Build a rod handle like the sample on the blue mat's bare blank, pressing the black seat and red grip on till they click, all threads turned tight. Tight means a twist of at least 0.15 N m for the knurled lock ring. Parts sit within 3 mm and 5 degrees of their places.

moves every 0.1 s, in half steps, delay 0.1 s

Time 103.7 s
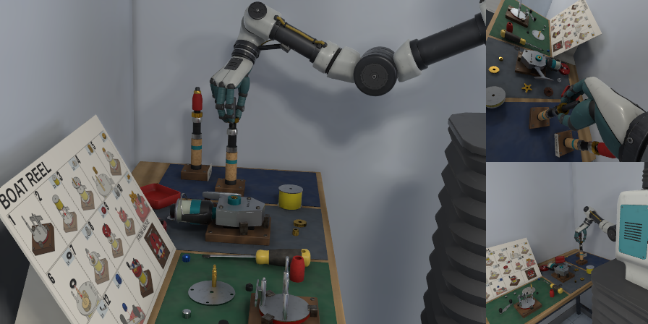C518 R497585603500600500445500417021t515527624i523563625m507563626r490543556l478542551e578552593

R500498494
Rt501513497i499493498m500493498
R499498496t501510498i499495499m500495499
R500500498
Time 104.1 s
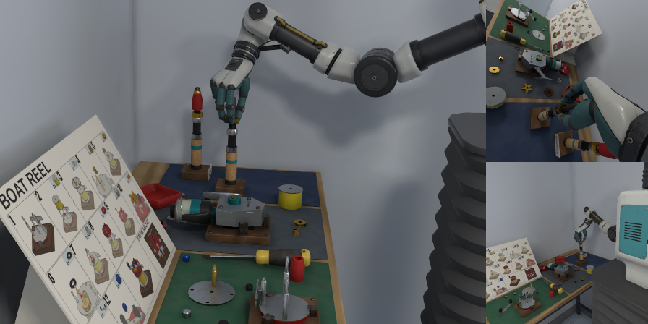C518 R497585603500600500445500417021t515527624i523563625m507563625r490543556l478542551e578553593

R502500500
R502498500i499494498
hold
hold
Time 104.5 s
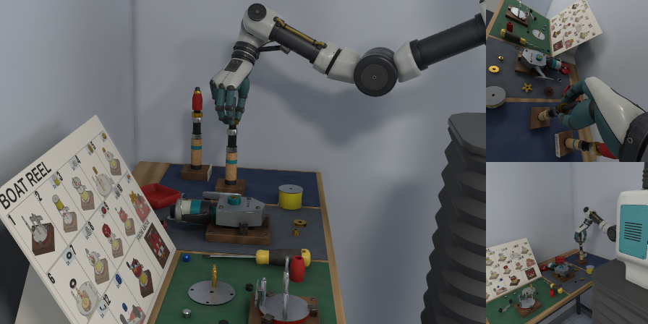C518 R497586603500600500445500417021t515527625i523563626m507563626r490543556l478542551e578553593

hold
R503502497
R503508497
hold
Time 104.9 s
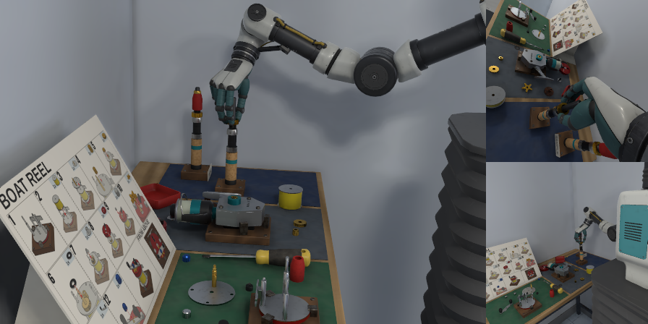C518 R497586603500600500445500417021t515526625i523562626m507563626r490543556l478542551e578553593

hold
hold
R501500498500536500500t501515496i499493498m499493497
R501500498500572500500t501518495i499492497m499492496
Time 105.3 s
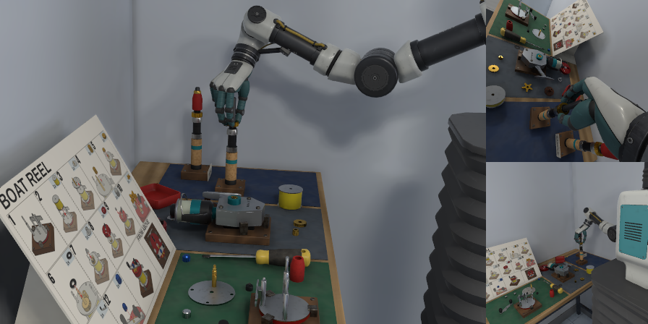C518 R497587603500600500445500417021t515527625i523563625m507563625r490543556l478542551e578553593

R503500497500596500500i499491497m499492496
R503498497500608500500t501518495
R501498498500618500500m500491497
R501498498500620500500
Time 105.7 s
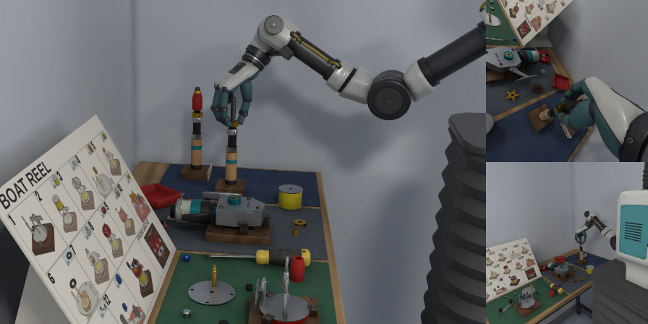C518 R497587603500600500408500460020t515528624i524562625m506563625r490543556l478542551e586566587

R503498495500620500500
R503498495500620500500
R503498495502620500500
R503498495502618500500
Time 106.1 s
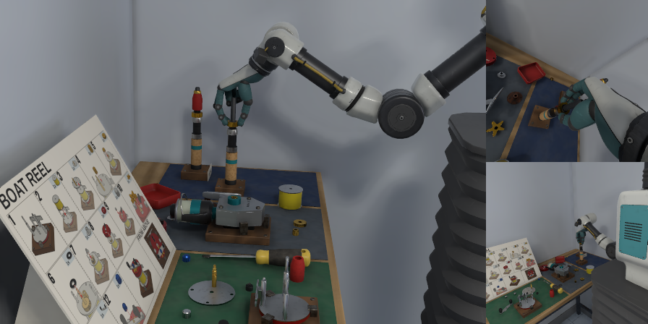C518 R497587604500600499408501539020t514528624i524562625m506563625r490543556l478542551e587571571

R503498495502620500500
R503498495502620500500
R503498495502612500500
R501498496500598500500
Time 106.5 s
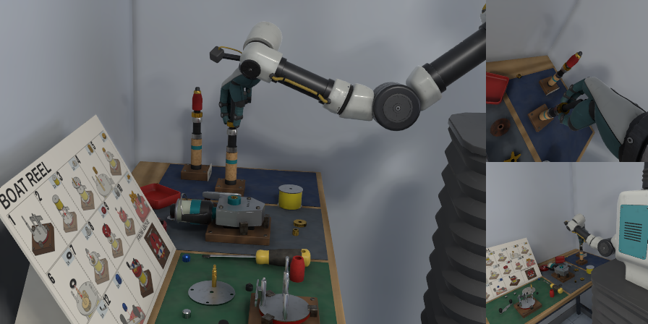C518 R497587604500600499465500593020t515528624i524562625m506563625r490543556l478542551e580564562

R500498494500586500500
R503498495500564500500t501509498i499495499m500495498
R505502497500536500500t501500500i500500501m500499500
R503504497500496498500t500498500i500502500m500502500
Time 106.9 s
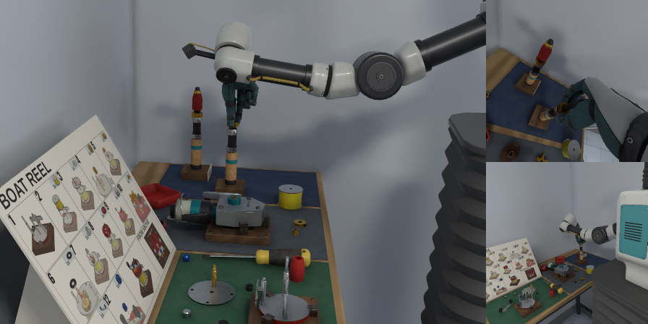C518 R497587604500600500522500597020t514528624i524563625m506563625r490543556l478542551e570548563

R503504497500458498500t500496500i500504499m500504500
R503502497500432500500t500496500i500504499m500504500
R503498497500416500500t500498500
R504494499500402500500i500502500m500502500r500499502l500499503
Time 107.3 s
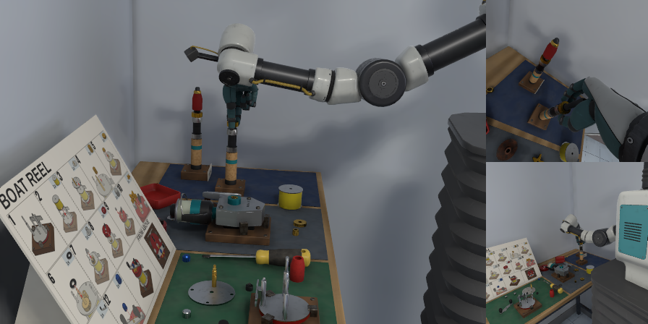C518 R497588603500600500503500600028t514524624i524567625m506567626r490543556l478542551e574555562

R504496499500392500500t500501500r500498506
R504496499500384502500i499501500r500500505l501498506
R501496498500380502500r500499502
R502496500502380500500r500500502l500500503
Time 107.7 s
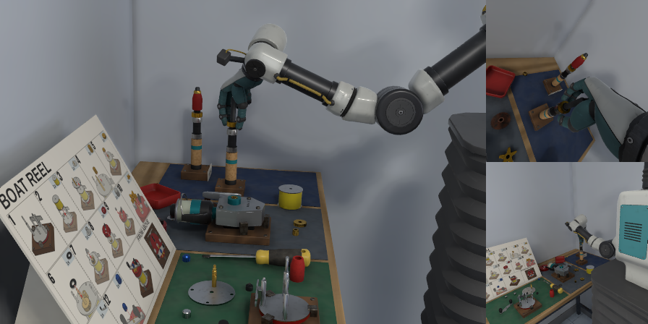C518 R497588603500600499437501577030t515524624i524569625m506569626r490541561l478540555e584569564

R501496498502378500500r500500502l500500502
R500496498500378500500r500500502
R501496498498378500500r500500502
R501494498498380500500r500500502l500500501
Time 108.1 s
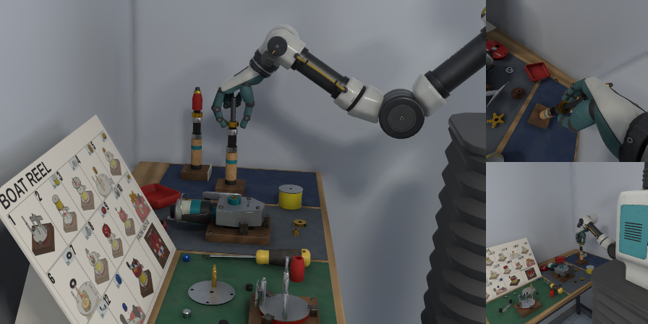C518 R497588604501600501400500506030t515524624i523569625m506569626r490541563l479540559e589572578

R501494498498384500500t500505500i500496500m500494500r500499502
R501494498498394499500
R501496498500404498500t500505500i500496500m500494500
R503496497500430500500t500499500i500496500m500499499
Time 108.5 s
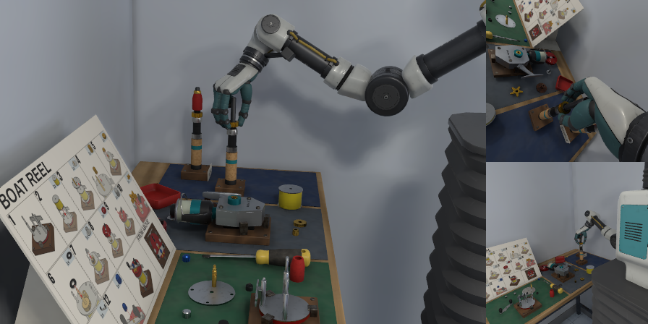C518 R497588604500600500425500434024t515527625i524566625m506565626r490540566l478539559e583561591

Rt501505498i500498499m500497498
R506496499500514500500t501513497i499496499m500495498r500500497l501500498
R504494499500556500500t501519495i499494498m500492497
R503494497500584500500t501517495r500500497l501500497
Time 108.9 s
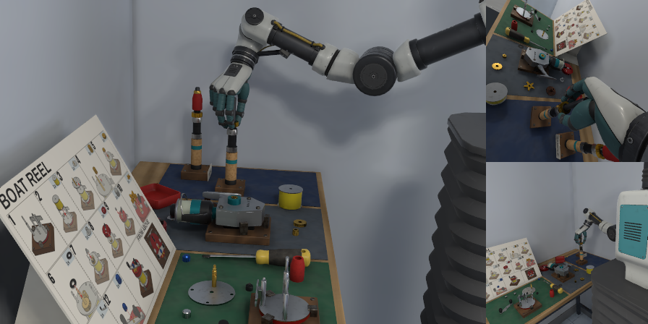C518 R497588604500600500446500416021t515528624i524565625m506564625r490540565l479539559e578553593

R503496495500600500500i499492498m499490496r500500497
R501496496500612500500r500500497l500500498
R501494498500620502500r500500497l500500498
R501494498500622502500
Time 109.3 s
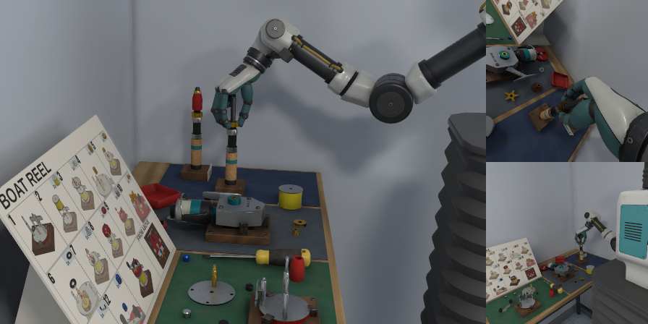C518 R497588604501600500406501465020t514530624i524565625m506564625r490540561l479540556e587568586

R501494498502622500500r500501497l500501498
R501494498502622500500
R501494498502622500500l500501498
R501494498502620500500r499501498l500501498
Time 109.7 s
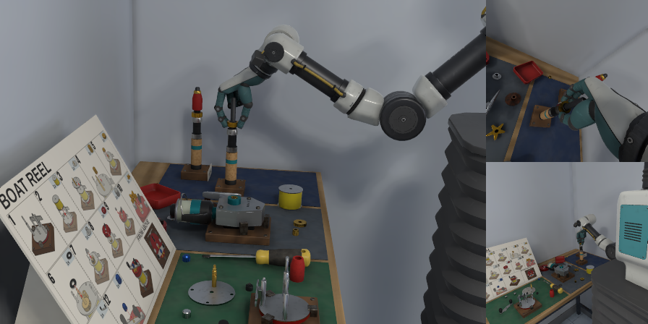C518 R497589603500600499411501546020t515530624i524565625m505564625r491541558l479540553e588572569

R501494498501620498500
R501494498501614498500t501515496m500491497r500501499
R502494500502602500500r500502499
R502494500502590500500
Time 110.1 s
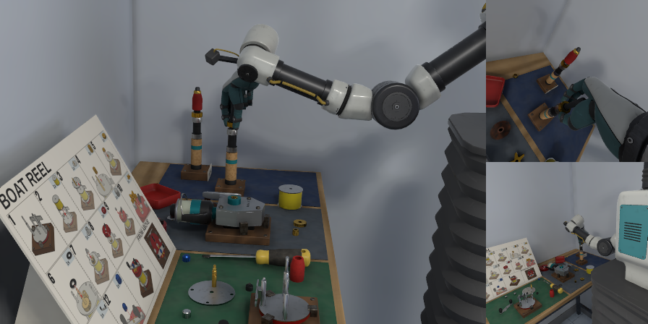C518 R497589603500600499472501596020t515530624i524565625m505564625r490542556l478542551e579563562

R501494498500578500500t501514496i499494498m500492497
R504494499500554500500t500506498i500498499m500497499r500499500
R504494499500526502500t500499500i500501500m500501500
Rt500498500i500503500m500503500
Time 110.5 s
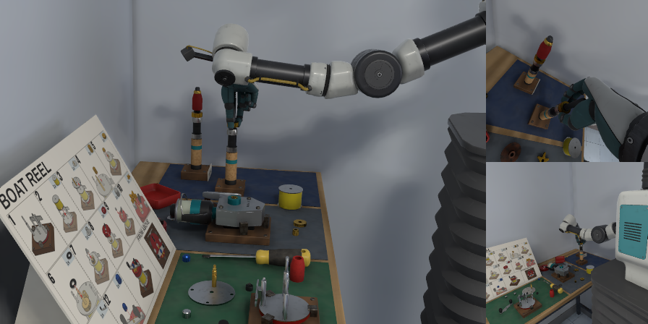C518 R497588604501600500525500597021t515528624i524564625m506564626r490543556l478542551e569547563

R503494497t500497500i500505500m500505500
hold
Ri500502500
Rr500499504l501498502
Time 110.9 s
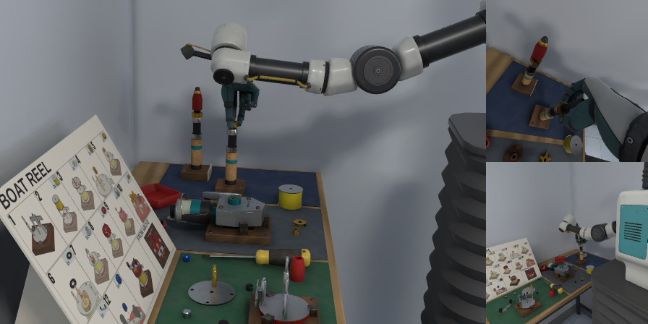C518 R497588604500600500528500596029t514525624i524569625m506568626r490542556l478542551e569547563

Rl500498505
R503496497500498500500t501500500r500499507
R503496497500476500500
R503498497500448500500r500500504l501500502
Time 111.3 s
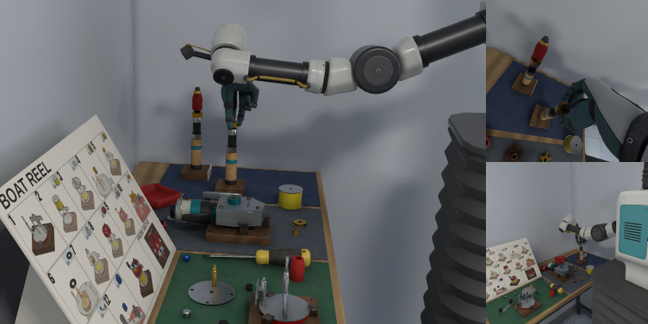C518 R497588604500600500527500596030t515524624i524569625m506569626r490541561l478539555e569547563

R503498497500428500500
R501496498500412500500r500500502l500500502
R501496498500398500500l500500502
R502496500502388500500
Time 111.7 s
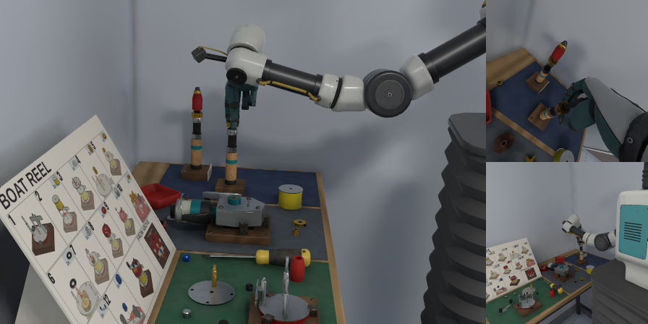C518 R497588603500600499483501599030t515524624i524569625m506569626r490540565l479539558e577560562

R504496499502384501500
R501496498500380502500
R501496498500378500500
R501496498500378500500
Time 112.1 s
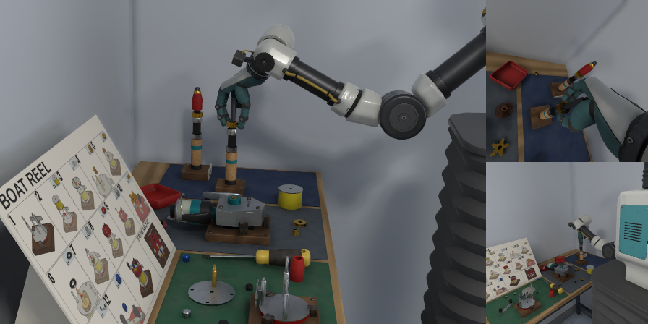C518 R497588604500600500419500558030t515524624i524569625m506569626r490540566l479539559e587571567

R501496498500378500500
R501496498500378500500
R501494498500378500500t500501500m501498499
R501496498498386500500t500505500i500496500m501494499
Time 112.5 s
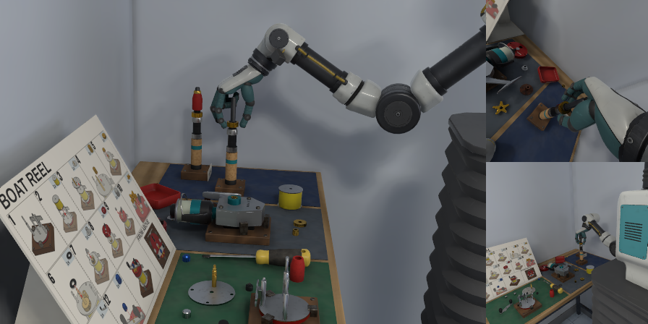C518 R497588604500600501402501479030t515524624i524569625m506569626r490540566l479539559e588570583

R501496498498396499500m500495500
R503494497498410499500t500504500i500496500m500496500
R503494497498442500500t500499500i500496500m500501500
R503494497500480500500i500496501
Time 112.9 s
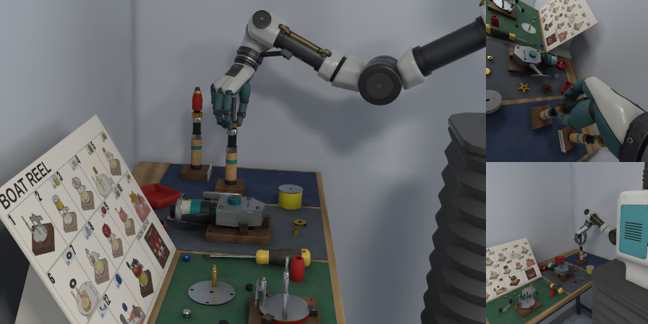C518 R497588604500600500440500420023t516527625i524565625m506565626r490540566l479539559e579555592

R506494499500528500500t499502499i500501500m500499499
R504496499500566500500t500510498i499498499m500495499r500500499
R504498499500590500500t501512497i499496498m500494498r500500497l500500497
R501496498500606500500t502511498i499494498m500493498l501500497
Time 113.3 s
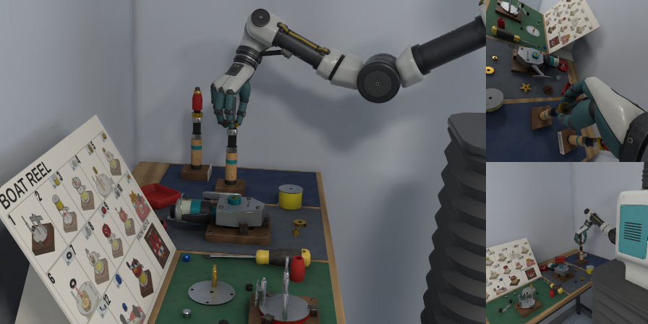C518 R497588604500600500433500426022t515528624i524565625m506565625r490540566l479539559e581558592

R501496498500614500500t502512497i499493498m499492497r500500497
R501496498500620500500t501513497m499491497r500500497l501501498
R501496498500620500500t501515496i498492498m499490497l500500498
R503496497502620500500t501516495m500490496r500500497l500500498
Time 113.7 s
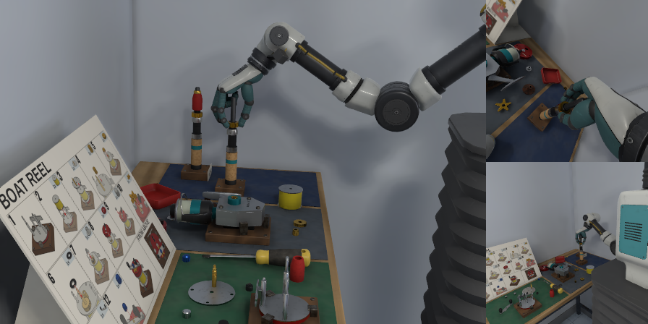C518 R497588604500600499400500492020t515529624i524564625m506565625r490540562l479540556e588571581

R501496498502622500500l500500498
R502496500501622498500i499491497r500501497l500501498
R502496500501620498500
R504496499502620500500
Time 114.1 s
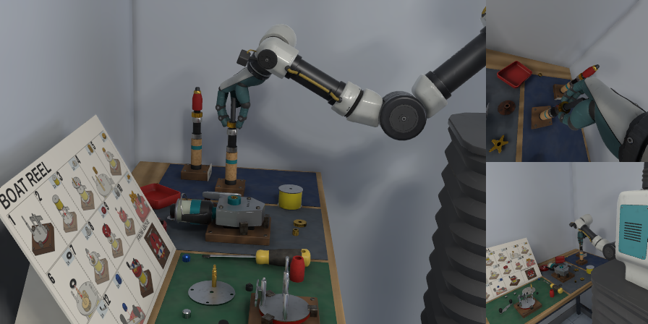C518 R497588603500600499426501567020t516530624i524564625m506564625r491541559l479540553e586570565

R504496499502614500500r499501499l500501499
R504494499502600500500
R503494497500588500500
R504494499500572500500t500511497i499495499m500494498
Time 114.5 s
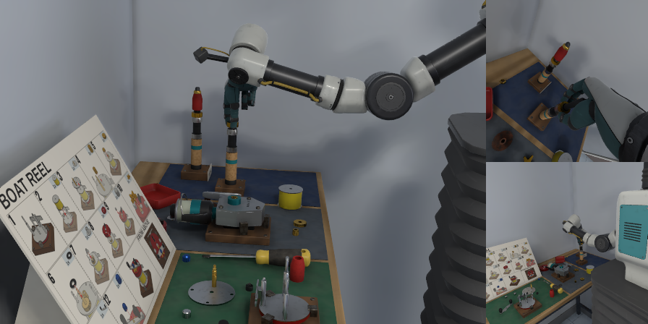C518 R497588603500600500494500600020t516529624i524564625m506564625r490542557l478541552e575558562

R504494499500546500500t500502500i500499500m500499500
R504494499500510500500t500499500i500502500m500502500
R503496497500468500500t500497500i500504500m500504500
R503496497500438500500i500504500
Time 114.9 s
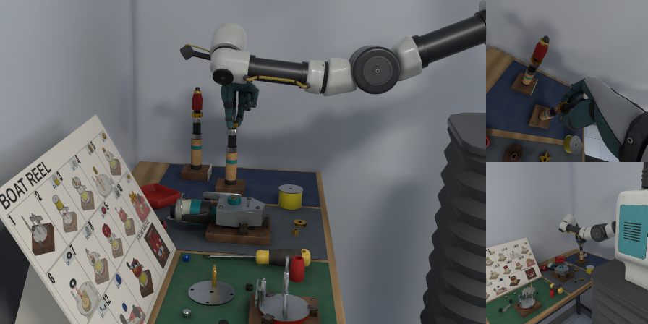C518 R497588604500600500526500596023t516527625i524565625m506565625r490542557l478542552e569547563

R503498497500420500500
R501496498500406502500t500499500m500501500r500500502l500499502
R501498498500394502500m500501500l500498503
R502496500502384500500i499501500r500499506l501497504
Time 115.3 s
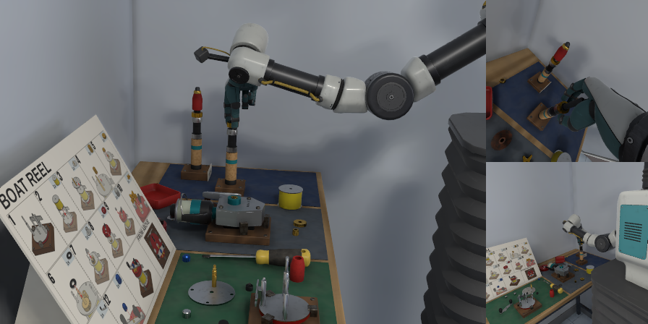C518 R497588603500600499477501597028t516525624i524569625m506568625r490542557l478541552e578562562

R502496500502380500500t499499500r500499504l501498503
R502496500500380500500l501499503
R501496498500378500500r500500502
R501496498500378500500r500500502l500500502
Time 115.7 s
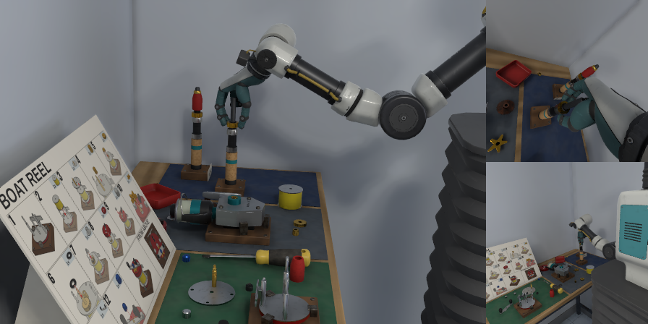C518 R497588604501600500414501551030t515524624i524569625m507569625r490541562l479538557e587571568

R501496498500378500500r500500502
R501496498498378500500r500500502
R501496498498380500500t500505500i500495500m500495500l500501501
R501496498498388500500
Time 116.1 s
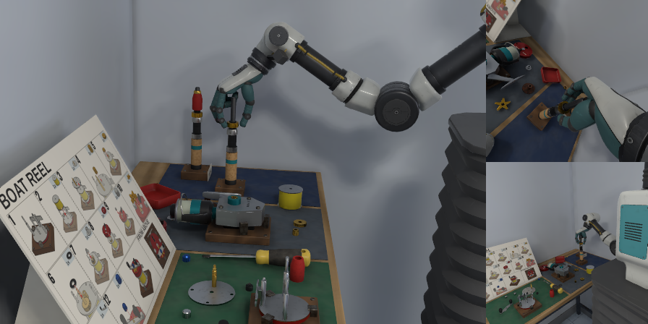C518 R497588604500600501404501472030t515524624i524569625m507569625r490541565l478538559e587569585

R503496497498398499500t500505500i500495500m500495500
R503494497498422499500t500502499i500498499m500499499
R503494497500456500500t500508498i499496499m500497499r500500499l501500499
R503496497500484500500t501515496i499494498m500494497r500500497l501500497
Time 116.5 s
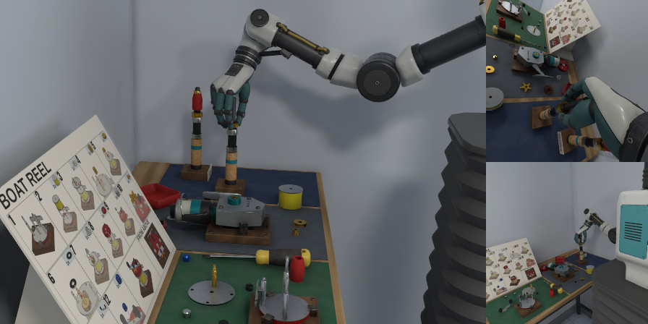C518 R497588604500600500444500417023t515527625i524565626m506565626r490541566l478539559e578554593

Rt501515496m500493497
Rt501515496i499493498m499492497r500500497l501501497
Rt501516495i499492498r500500497
Rm500492497l500501498
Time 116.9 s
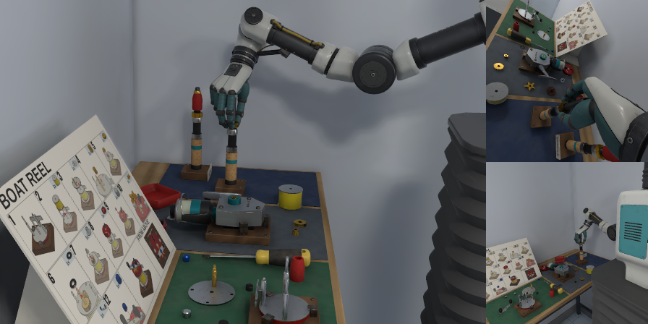C518 R497588604500600500450500414020t515529624i523564625m506565625r490541562l479539556e577551593

R503494497500504500500t501516495r500500497l500500498
R503494497500530500500l500500498
R503494497500560500500r500501497l500501498
R503494497500584502500
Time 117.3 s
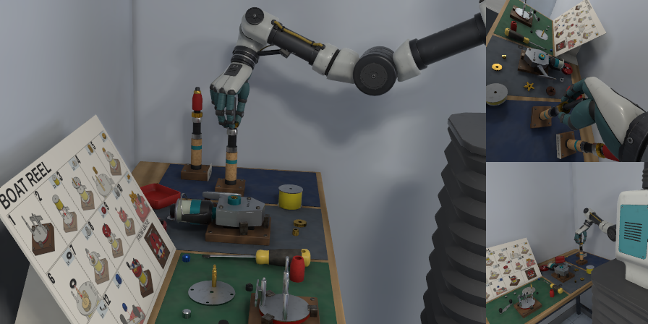C518 R497588604501600500444500417020t515529624i524564625m506564625r490541559l479540553e578554593

R503496497502600501500
R501496498502612500500m499491497r500501498l500501499
R501494498500620500500
R501494498500620500500
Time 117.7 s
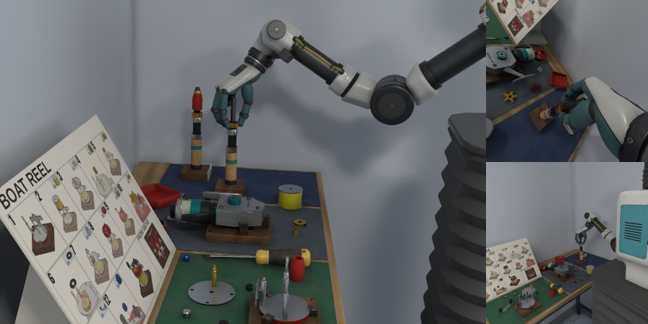C518 R497588604500600500405500468020t514530624i524564625m506565625r490542557l478541552e587568586

R501494498500622500500
R501494498502622500500
R502494500502620500500
R502494500502620500500
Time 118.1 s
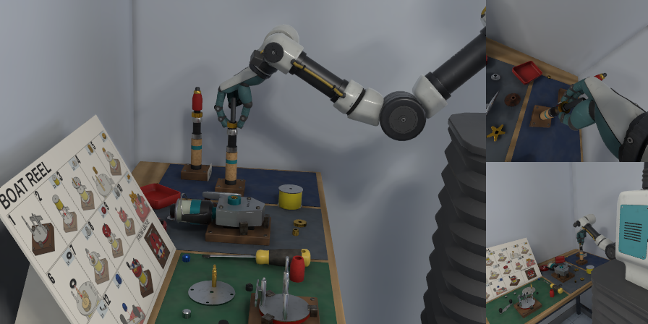C518 R497588603500600499412501548020t515530624i524564625m506565625r490542556l478542551e588572569

R502494500502620500500
R504494499502614500500
R504494499502604500500
R504494499500590500500
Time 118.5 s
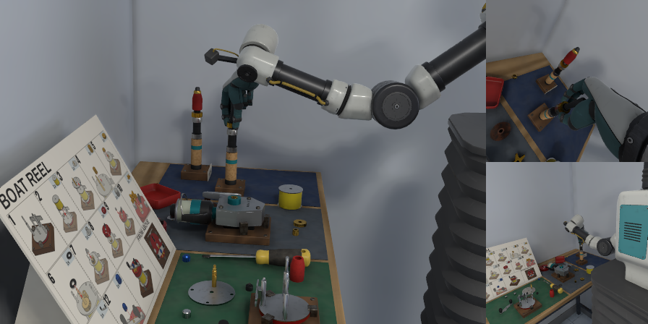C518 R497588603500600500474500596020t515529624i524564625m506564625r490542556l478542551e579563561

R504494499500578500500t501512497i499494498m500494498r500501500
R504494499500550500500t500504499i500498499m500498499r500501500
R504494499500518500500t500499500i500501500m500501500r500499500
R503496497500474500500t500497500i500504500m500503500r500499500
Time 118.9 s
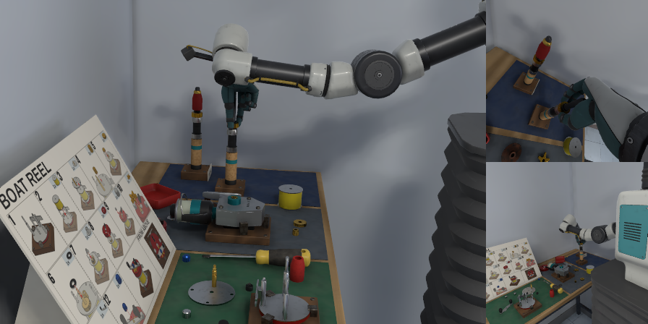C518 R497588604500600500525500597021t515528624i524564625m506564625r490543556l478542551e570548563

R503496497500442500500t500497500i500504500m500504500
R505498497500420500500
R503496497500406500500m500502500r500500501l500499501
R501498498500394500500m500501500r500498503l500500503
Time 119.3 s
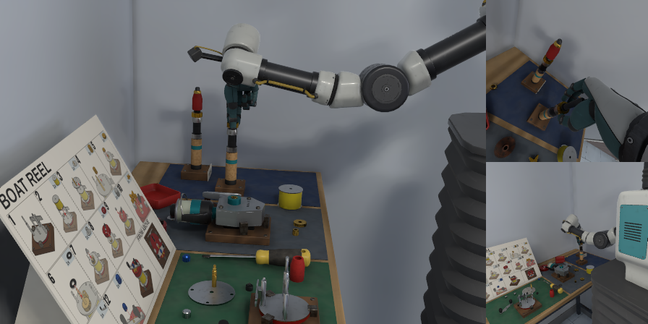C518 R497588604500600500495500600028t515525624i524568625m506568625r490542556l478542551e575558562

R502496500500384500500r500499506l500499504
R502496500500382500500r500499504
R501496498502380501500l501497504
R501496498500378502500r500500502l501498503
